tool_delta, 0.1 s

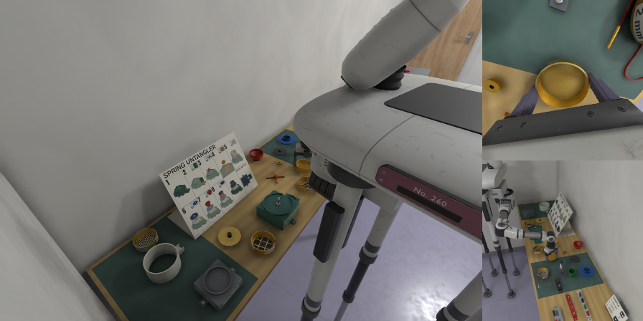R 317 788 1062, 0 100 0, 98 0 -18, 91. Base. Camera 814, -2 57 82, 100 4 0

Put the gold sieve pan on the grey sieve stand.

R500500490500500500490 B500500500
